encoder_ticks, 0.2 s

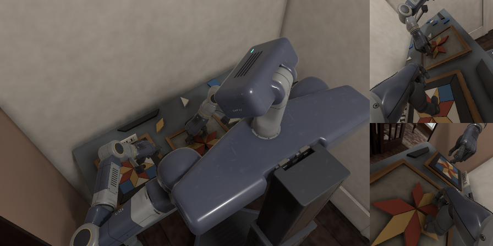R joints 40 48 -90 92 74 -64 -44, 393 -10 19, -3 1 -100, 0 100 1, 17, tips 17 24 107, 17 69 108, 6 45 63, -10 43 56, -22 42 51. L joints 82 71 -102 107 98 -61 -56, 371 224 86, 0 -1 -100, -26 97 -1, 33, tips 16 -14 108, 16 -80 110, 6 -43 74, -10 -40 66, -22 -39 59. Torso joints 608. Base. Camera -238 335 1133, 54 -25 -81, -52 -85 -8
2506,2591,1021,3093,2892,1324,1542,17,17,24,107,17,69,108,6,45,63,-10,43,56,-22,42,51,2985,2854,887,3269,3168,1354,1410,33,16,-14,108,16,-80,110,6,-43,74,-10,-40,66,-22,-39,59,608,0,0,2048

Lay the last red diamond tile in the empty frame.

2509,2590,1019,3096,2891,1324,1542,2,17,26,106,17,67,107,6,44,63,-10,42,56,-22,42,51,2985,2854,887,3269,3168,1354,1410,33,15,-14,108,16,-80,110,6,-44,74,-10,-40,66,-21,-39,59,608,0,0,2048
